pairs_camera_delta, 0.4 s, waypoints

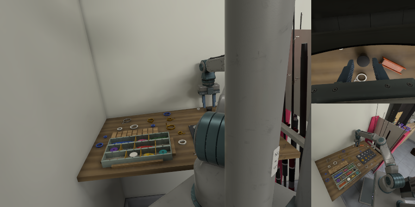R 303 9 1132, 13 93 35, 99 -12 -3, 43. Base. Camera 485, -12 -93 -35

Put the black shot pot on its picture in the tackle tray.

position x=+2 y=+18 z=+7 grip=-2 | base forward=+0 left=+0 turn_left=+0.0
